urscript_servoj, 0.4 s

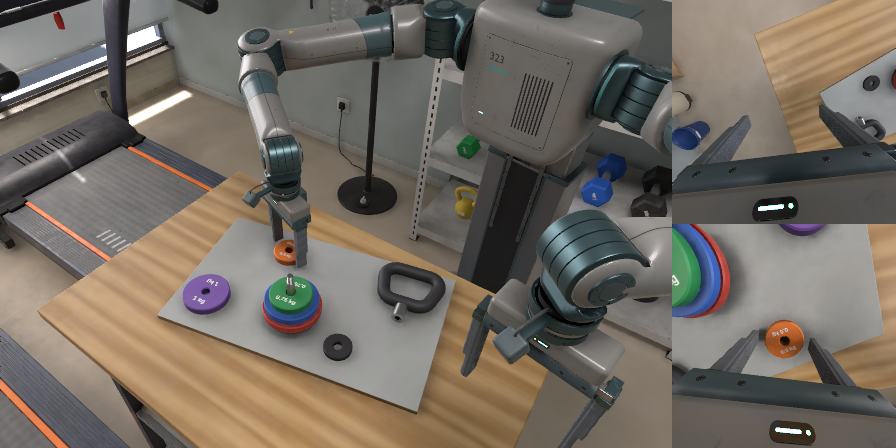R joints 82 44 -96 106 -99 80 -108, 577 -234 886, 0 0 -100, -16 -99 0, 93. L joints 103 45 -94 79 -82 97 -145, 687 356 1118, 0 0 -100, 0 -100 0, 128. Torso joints 746. Base. Camera 1069 415 1698, -52 -52 -67, -72 70 1
servoj([1.4247, 0.7725, -1.6808, 1.8569, -1.7345, 1.3965, -1.8770]) # right
rq_move(70) # right
servoj([1.8012, 0.7824, -1.6394, 1.3852, -1.4297, 1.6916, -2.5346]) # left
rq_move(0) # left
set_torso([0.746])
set_base([0.000, 0.000, 0.0000])

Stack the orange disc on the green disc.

servoj([1.4111, 0.7714, -1.6851, 1.8534, -1.7516, 1.3830, -1.8758]) # right
rq_move(148) # right
